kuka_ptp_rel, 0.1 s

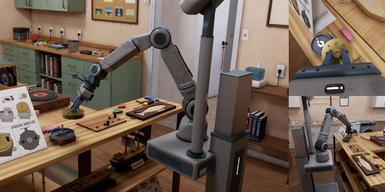R joints -48 24 -10 105 41 25 125, 492 417 136, 27 49 -83, 88 -48 1, 29. Torso joints 485. Base. Camera -832 1265 658, 67 -68 -28, -70 -71 4

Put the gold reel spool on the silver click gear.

PTP_REL {A1 -5.87, A2 1.10, A3 -3.88, A4 -1.55, A5 -2.91, A6 -0.22, A7 7.79}
GRIP(22.7)
